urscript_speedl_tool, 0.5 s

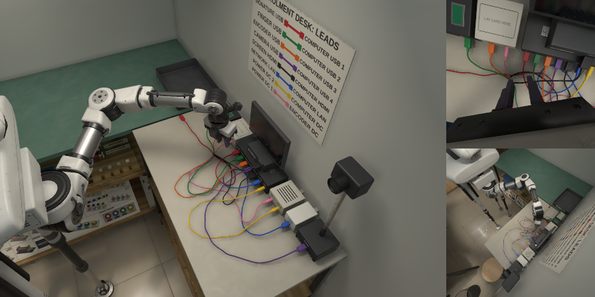R 6 861 789, 12 98 14, 79 -1 -61, 27. Base. Camera 976, 0 75 66, 100 -1 0

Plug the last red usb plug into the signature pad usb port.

speedl(in_tool([0.064, -0.186, 0.012, 0.12, 0.01, -0.69]), a=5)
rq_move(193)
set_base([0.000, 0.000, 0.000])
